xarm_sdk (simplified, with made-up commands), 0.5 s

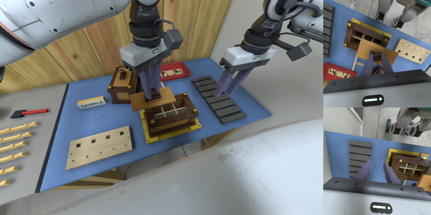R 339 -346 1037, 0 0 -100, 3 100 0, 50. L 403 -79 1063, -1 1 -100, -48 88 1, 27. Base. Head -19 54. Camera 139 -24 1339, 56 -19 -81, -32 -95 0
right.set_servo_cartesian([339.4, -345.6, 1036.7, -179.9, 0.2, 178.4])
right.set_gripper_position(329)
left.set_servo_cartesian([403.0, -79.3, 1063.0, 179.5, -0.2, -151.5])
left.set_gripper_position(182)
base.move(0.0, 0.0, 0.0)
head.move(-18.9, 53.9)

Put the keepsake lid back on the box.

right.set_servo_cartesian([339.5, -345.6, 1037.2, -179.9, 0.3, 178.4])
left.set_servo_cartesian([383.8, -145.9, 1030.0, 180.0, -0.2, -151.5])
left.set_gripper_position(1)
base.move(-0.2, 0.0, 0.0)
